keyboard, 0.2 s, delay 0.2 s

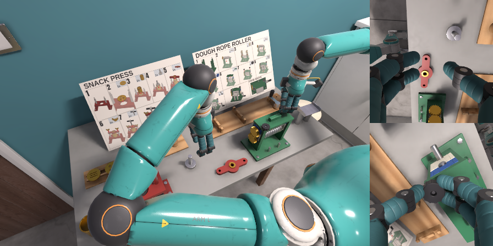R 356 562 556, 0 100 0, -8 0 -100, 15, tips 0 -16 144, 12 14 146, -12 18 146. L 20 505 351, 0 100 -1, -41 1 91, 28, tips 0 23 145, 12 -22 147, -12 -22 147. Base. Camera 726, -4 75 66, 100 5 0

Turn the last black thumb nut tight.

R> d1 s1 k1 e24 x14
